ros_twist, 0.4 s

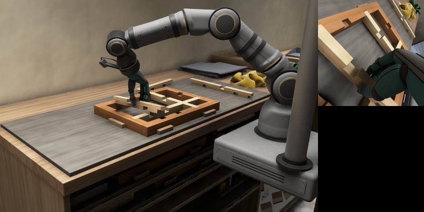R 436 259 69, -8 13 -99, 3 -99 -13, 15, tips 14 24 105, 18 52 105, 4 52 105. Base. Camera -354 953 415, 67 -67 -32, -70 -71 2

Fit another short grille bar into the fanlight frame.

twist: {linear: {x: -0.004, y: 0.001, z: -0.030}, angular: {x: 0.01, y: -0.20, z: 0.00}}
gripper: {position: 0.000}
thumb: {thumb_x: 0.000, thumb_y: 0.000, thumb_z: 0.000}
index: {index_x: 0.000, index_y: 0.000, index_z: 0.000}
middle: {middle_x: 0.000, middle_y: 0.000, middle_z: 0.000}
cmd_vel: {linear: {x: 0.000, y: 0.000}, angular: {z: 0.000}}
